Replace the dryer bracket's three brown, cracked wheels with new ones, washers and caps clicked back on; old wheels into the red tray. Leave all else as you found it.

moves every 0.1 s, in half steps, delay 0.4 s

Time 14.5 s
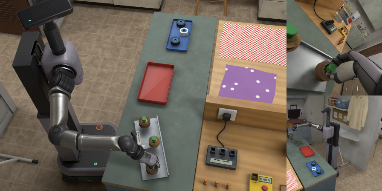C553 R486851413500600500596500473015t513526604i520554605m505553605r492536547e389807429

R497488503t501516495i499491498m500492497
R499492502i498491497
R500492500
R499490502
R499484502
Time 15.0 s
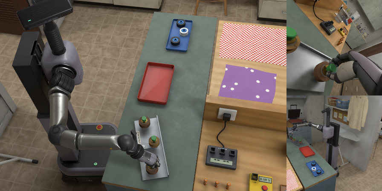C553 R486849413500600500596500473015t513527604i520554605m505553605r492536547e389807429

R498478506
R491466516500498500500
R482462532500496500500
R467488555500492500500
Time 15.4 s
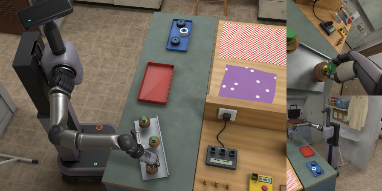C553 R486848413500600500596500473014t513526604i520553605m505553605r492536547e389807429

R456528571500490500500
R455568574500490500500
R460588565500492500500
R474590547500494500500e468520501
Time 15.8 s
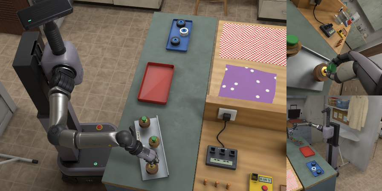C553 R484843416500600500597500474014t513526604i520553605m505553605r492536547e388807429

R485580529
R494560513
R498538506t501512497i499494499m500494498
R499520502t500504499i500498499m500498499
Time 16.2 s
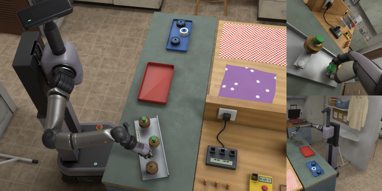C553 R478851426500600500598499479014t513526604i520553605m505553605r492536547e380814429

Rt500499500i500501500m500501500
Rt500498500i500502500m500502500
Rt500497500i500503500m500503500
Rt500496500i500504500m500504500
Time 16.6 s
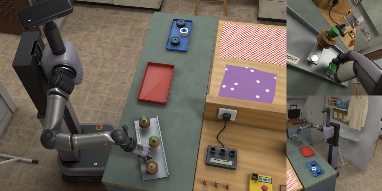C553 R476863429500600500598500480015t513526604i520554605m505553605r492536547e378815429

Rt500495500i500504500m500506500r500499504
Rm500504500
Rr500499504
Rr500499504
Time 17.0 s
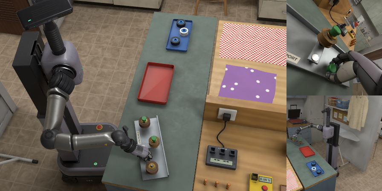C553 R476864429500600500598500480021t512523604i520557605m505556605r492536547e378815429

Rr500499504
Rr500499504
hold
hold
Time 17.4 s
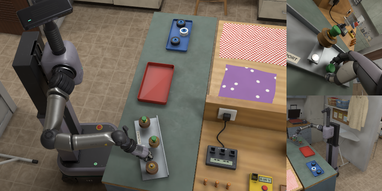C553 R476864429500600500598500480029t512519604i520560605m505560605r492535551e378815429

hold
hold
R501500502
hold
hold
R499500502
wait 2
R499478502
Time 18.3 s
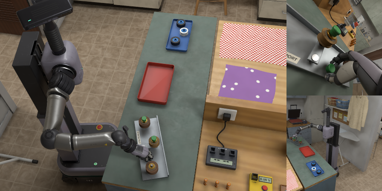C553 R476864429500600500598500480029t512519604i520560605m505560605r492534556e379814429

R499454502
R499418502
R502396499
R515394477499502502500
R531410453499506502500t500495500i500505500m500505500
R544444429500508500500t500487500i500513500m500513500
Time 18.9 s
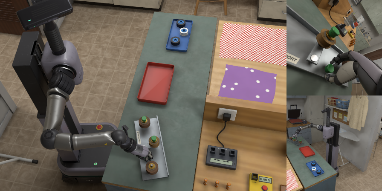C553 R476862429500600500598500480029t512519604i520560605m505560605r492534556e378815429

R550472421500510500500t500481500i500519500m500519500
R543498431500510500500
R531510453
R516512475
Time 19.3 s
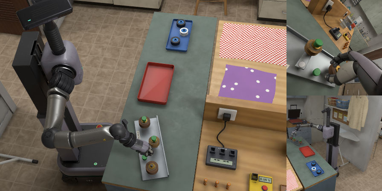C553 R478846426500600500598500479031t512518604i520561605m505561605r492534556e381812429

hold
R501500498
hold
hold
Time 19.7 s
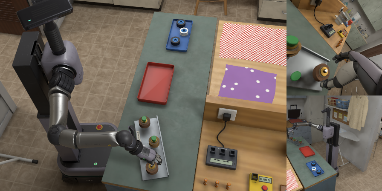C553 R485843415500600500597500475066t512501604i520579605m505579605r492534556e389806429

hold
R499518504
R498538506
R498558506
R498564506
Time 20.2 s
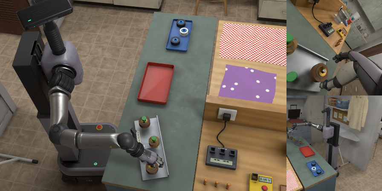C553 R486844413500600500596500474069t512499604i520580605m505580605r492534556e390806430

R499552504
R499538504
R499518502
R499508502
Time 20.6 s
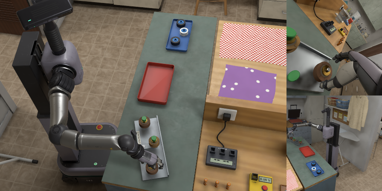C553 R486850413500600500596500474069t512499604i520580605m505580605r492534556e390807429

R499502502
Rt500506500i500496500m500496500
Rt500507500i500495500m500495500
Rt500507500i500495500m500495500
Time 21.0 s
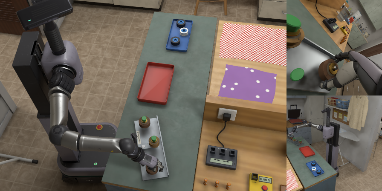C553 R486857413500600500596500474069t512499604i520580605m505580605r492534556e390807429

Rt500506500i500495500m500495500
Rt500506500i500495500m500495500
Rt500501500i500495500m500495500
Rt500504500i500499500m500499500
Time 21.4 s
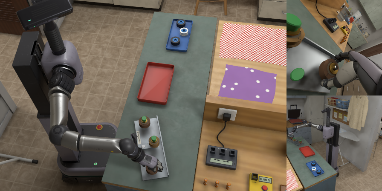C553 R486857413500600500596500474060t512504604i520576605m505576605r492534556e390807429

Rt501510500i500497500m500497499r500500498
Rt501516499i499495500m500495499
Rt501516499i499493500m500493499r500500497
Rt501516499i499492500m500492499
Rr500500498
Rr500500498
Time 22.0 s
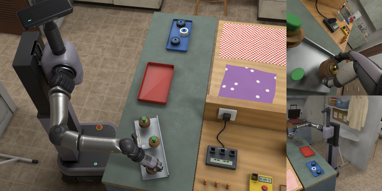C553 R486857413500600500596500474053t512507604i520573605m505573605r492534555e390807429

Rr500500498
hold
Rr500500498
hold
R499488502
R499468502r500501498
R499446502
R499430502
R501416504
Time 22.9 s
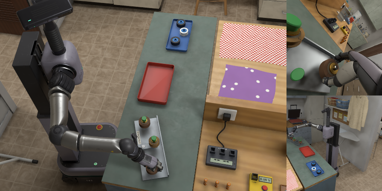C553 R486857413500600500596500474052t513508605i520573605m505573605r492534549e390807429

R502398509t500516498r500501499
R503400534
R503422574
R505458612500498500500
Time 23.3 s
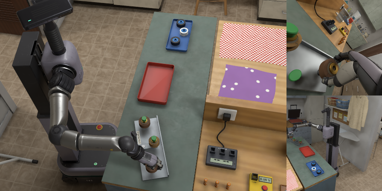C553 R486850413500600500596500474052t513508605i520572605m505573605r492535548e389807429

R506490635
R508508644
R507516646500496500500
R507518646
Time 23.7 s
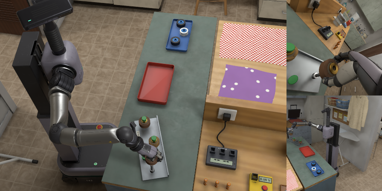C553 R486836418500600500596500474052t512508605i520572605m505573605r492536547e390804430

R507520648
R507518648
R507520646502496501500e562468522
R507518646
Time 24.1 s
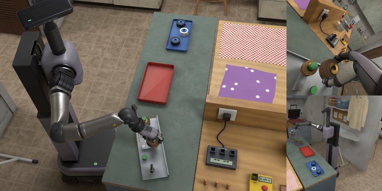C553 R488835437500600500597500474052t512508605i520572605m505573605r492536547e392803430

R507520646
R507518646500496500500
R507518646
R507518646e590464564
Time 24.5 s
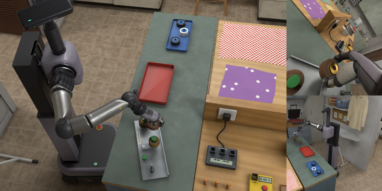C553 R489838464500600500597500476052t512508605i520572605m505573605r492536547e400797432

R505518647501498498500e591468575
R505518647501496498500e590476583
R507518646e588480592
R507520646e583484601
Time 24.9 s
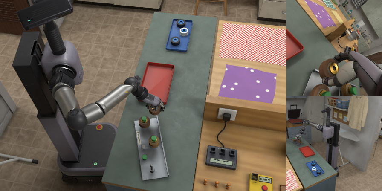C553 R490842487500600500598500478052t512508605i520572605m505573605r492536547e413790440

R507520646502498501500e577492608
R505518647502496501500e571500615
R505516645
R506518643
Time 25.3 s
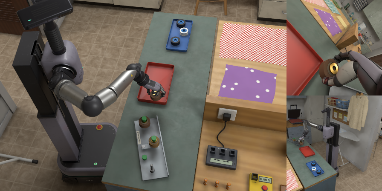C553 R492845508500600499598500479052t512508605i520572605m505573605r492536547e429786453

R506518642501498498500
R505516624501498498500e532516610
R503510597e521518585
R500506563500498500500
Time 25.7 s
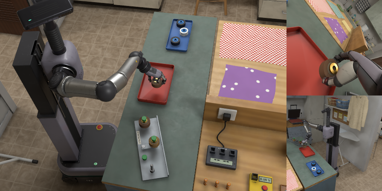C553 R493849535500600500598500481052t512508605i520572605m505573605r492536547e441785472

R499502531
hold
hold
hold
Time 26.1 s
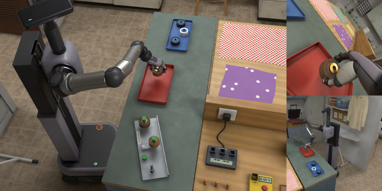C553 R494851554500600500598500482052t512508605i520572605m505573605r492536547e447787490

hold
hold
hold
R498498499
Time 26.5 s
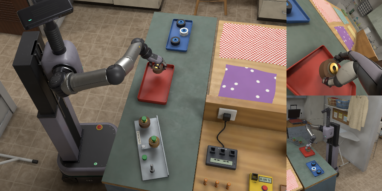C553 R495852560500600500598500482052t512508605i520572605m505573605r492536547e448788494

hold
Rt502515498r500501500
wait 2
R499516502
R502534501
R502550501
R502554501
R499544502
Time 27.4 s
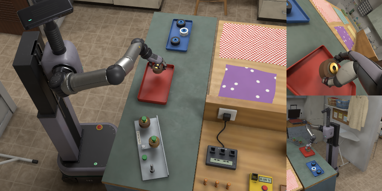C553 R495852559500600500598500482052t513508604i520572605m505573605r492537547e448788494

R498532501t500512499i500494500m500494500
Rt500504500i500498500m500498500
Rt500499500i500501500m500501500
R498500501t500498500i500502500m500502500
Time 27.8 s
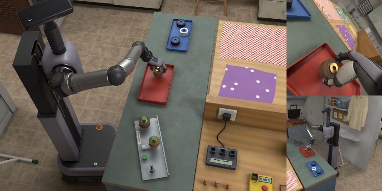C553 R495858559500600500598500482052t513508604i520573605m505573605r492537547e448791495

Rt500497500i500503500m500503500e502508494
Rt500496500i500504500m500504500
Rt500495500i500503500r500499504
Ri500501500m500501500r500497505
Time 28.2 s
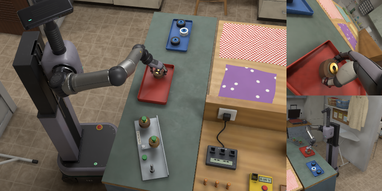C553 R495863559500600500598500482054t513507604i520573605m505574605r492537547e449792496

Rt500498500r500498505
Rr500499504
Rr500500504
hold
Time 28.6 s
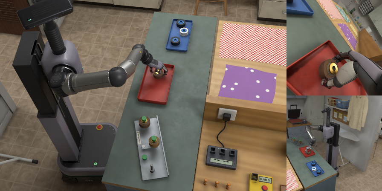C553 R495863559500600500598500483062t513503604i520577605m505578605r492536547e449793495

hold
R499478502
R499458498
R501432484501496498500
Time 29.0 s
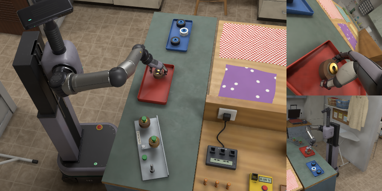C553 R495863559500600500598500483064t513501604i520577605m505578605r492534553e449793495

R503422461500492500500t500497500i500503500m500503500
R509438434500486500500e479470423
R513464412500482500500t500498500e476486405
R516488396500478500500e471500393
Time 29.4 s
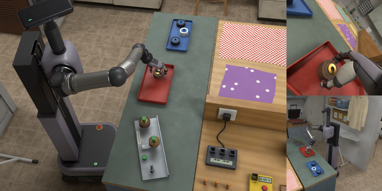C553 R495862559500600500598500482064t513501604i520577605m505578605r492534555e449792495

R516500390500478500500e466506394
R516504390500476500500e461510397
R515506392500478500500e457512404
R514506396500478500500e453512411
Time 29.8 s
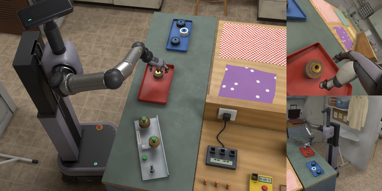C553 R496851551500600500599500489069t513498604i520580605m505580605r492534555e446787484

R514504402500480500500e454516422
R510504422500484500500
R508502444500488500500
R505502470
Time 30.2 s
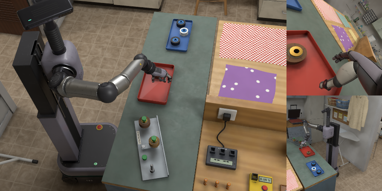C553 R499851532500600500600500502069t513498604i520580605m505580605r492534555e440788467

R501500488
hold
hold
hold
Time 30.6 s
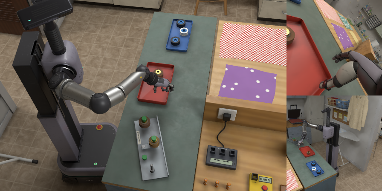C553 R501852518500600500599500512069t513498604i520580605m505580605r492534555e433790456

B500502500
B502508500
B504518500
B506528500
B507537500
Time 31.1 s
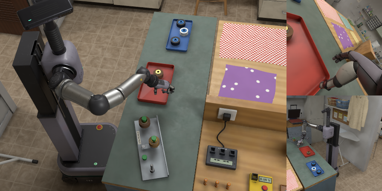C553 R502852516500600500599500513069t513498604i520580605m505580605r492534555e432790455

B509545500
B511552500
B512558500
B513564500
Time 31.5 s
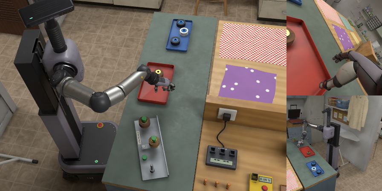C553 R503852522500600501599500513069t513498604i520580605m505580605r492534555e434790462

B514568500
B514570500
B514571500
B515571500
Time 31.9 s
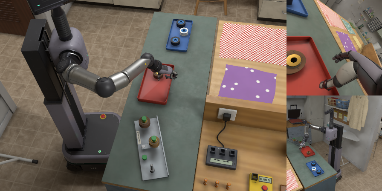C553 R507852543500600501599500513069t513498604i520580605m505580605r492534555e438790482

B515570500
B514567500
B512563500
B511557500
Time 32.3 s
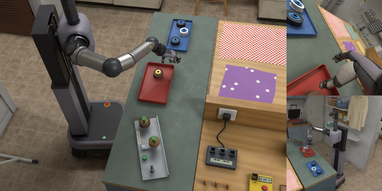C553 R513852568500600500599500513069t513498604i520580605m505580605r492534555e444790511

B510551500
B509544500
B508535500
B506526500
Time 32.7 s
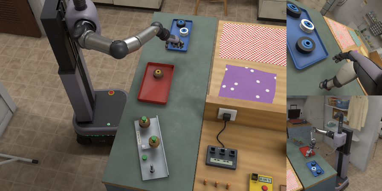C553 R519852597500600500599500513069t513498604i520580605m505580605r492534555e450790539

B503516500
B501507500
hold
hold
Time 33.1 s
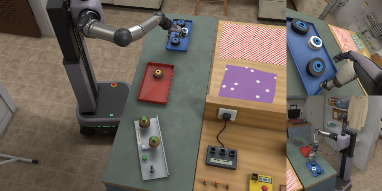C553 R523852619500600500599500513069t513498604i520580605m505580605r492534555e454790557

hold
hold
hold
hold
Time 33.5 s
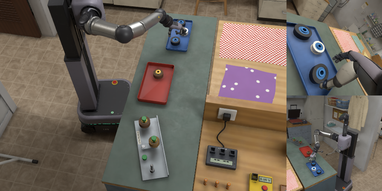C553 R524852623500600500599500513069t513498604i520580605m505580605r492534555e455790562

hold
R497502503500494500500
R494504505500488500500
R492510506500482500500
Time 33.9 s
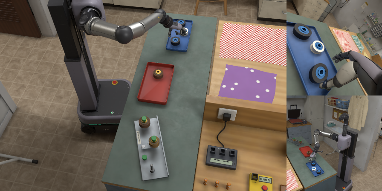C553 R524852623500600500599500513069t513498604i520580605m505580605r492534555e454790562

R492512506500478500500
R492516506498476499500
R492520506500476500500
R492532506500482500500
R495544503
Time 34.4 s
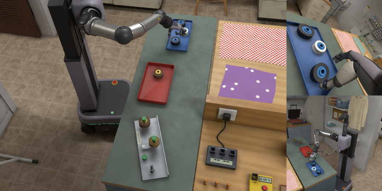C553 R523853623500600500598500520069t513498604i520580605m505580605r492534555e454791561

R498542501
R499534502500498500500
hold
R497508503
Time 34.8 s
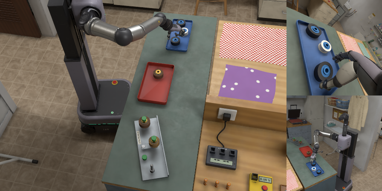C553 R522856624500600500595500531069t513498604i520580605m505580605r492534555e454792560

hold
Rt500505500i500496500m500496500
R499498502m500495500
Rt500505500i500496500
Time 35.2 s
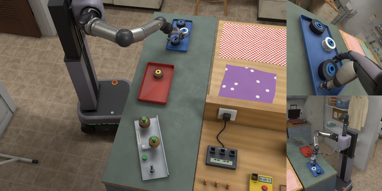C553 R522863624500600500594500533069t513498604i520580605m505580605r492534555e455795560

Rt500505500i500496500m500495500
Rt500505500i500495500m500495500
Rt500505500m500495500
Rt499500500i500495500m500500499
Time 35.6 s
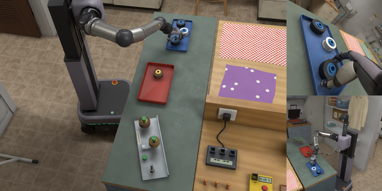C553 R522863624500600500594500533062t513502604i520577605m505577605r492534555e455795560

Rt500503500i500499500m500499500
Rt500509500i499497500m500496499r500500499
Rt501516499i499495500m500493499r500500497
Rt501516499i499494500m500493499
Ri500492500m500492499
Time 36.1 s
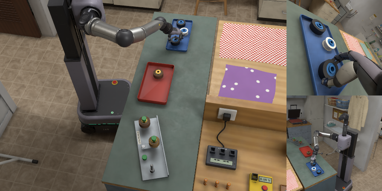C553 R522863624500600500594500533054t513505604i520572605m505573605r492534555e455795560

Rr500500498
Rr500500498
Rt501515499r500500498
hold
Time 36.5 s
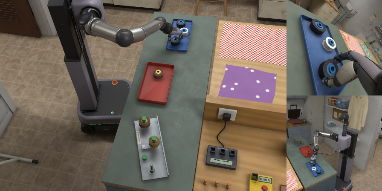C553 R522863624500600500594500533052t513507605i520572605m505572605r492534553e455795560

Rr500500498
R498490501
R498474501
R498446499r500501498e490486493
R499414498
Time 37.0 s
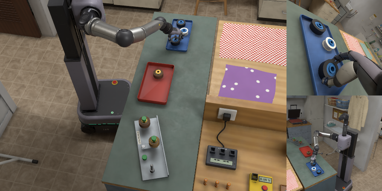C553 R522863624500600500594500533052t513507605i521571606m505572605r492534550e455795560

R497402476500504500500
R492412443500510500500
R487438411500514500500r500501500
R483462389500518500500
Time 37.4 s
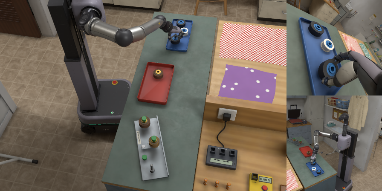C553 R522858624500600500594500533052t513507605i521571606m505572605r492535548e454794560

R482478378500520500500e430520442
R482486376498520499500e428524446
R484490377498520501500e431532451
R484490377498520499500e431530457
